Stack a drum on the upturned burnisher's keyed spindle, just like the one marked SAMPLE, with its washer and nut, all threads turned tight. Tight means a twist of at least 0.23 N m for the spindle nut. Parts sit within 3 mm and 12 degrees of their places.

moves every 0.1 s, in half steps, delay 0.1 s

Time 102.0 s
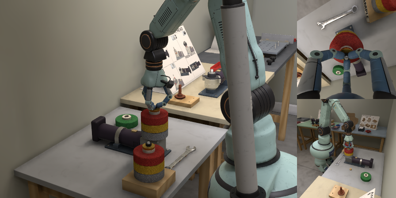C521 R504638587500600500400500499012t500486632i512506632m489508632e549518538

R500500500499614502500
R500500500500614500500
R500500500498614499500t500514491i480491483m517487484
R500500500498616499500
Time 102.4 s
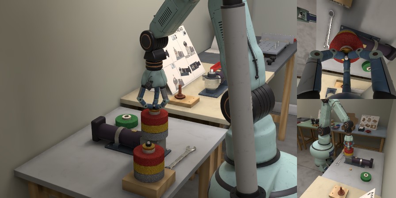C521 R504638587500600500434500575012t500486632i512506632m489508632e549518538

R500500500500616500500
R500500500500614500500
R500500500499612502500
R500500500499616502500
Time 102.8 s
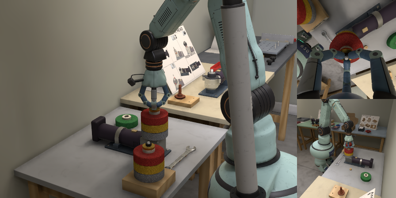C521 R504638587500600500513500599012t500486632i512506632m489508632e549518538

R500500500500608500500
R500500500500592500500
R500500500500578500500
R500500500500564500500
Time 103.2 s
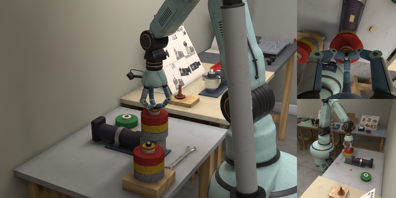C521 R504638587500600500578500562012t500486632i512506632m489508632e549518538

R500500500500552500500
R500500500500546500500i480492483m516486484
R500500500500540500500
R500500500500540500500
